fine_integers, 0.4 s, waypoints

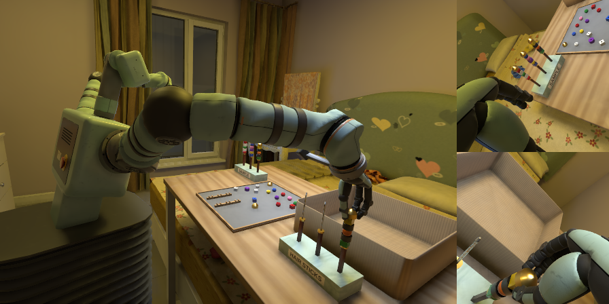R 388 -686 970, -1 0 -100, 95 -30 -1, 18, tips 12 24 105, 18 55 105, 4 54 105. L 530 240 1078, 0 0 -100, -77 64 0, 81, tips 13 10 103, 18 -89 104, 3 -90 105. Base. Camera -140 -858 1209, 66 71 -23, 74 -67 5
38809,-68614,96977,-25281,-18557,83,1796,1243,2414,10470,1795,5499,10543,367,5440,10483,52975,23980,107764,13330,-28439,32,8060,1277,1034,10331,1779,-8904,10426,344,-8953,10525,0,0,0

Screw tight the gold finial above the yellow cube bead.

38772,-68603,97031,-28016,-14001,73,296,1442,4416,9804,1687,4001,10138,377,5002,10348,52975,23997,107770,13331,-28440,32,8060,1277,1034,10331,1779,-8904,10426,344,-8953,10525,8,3,-5
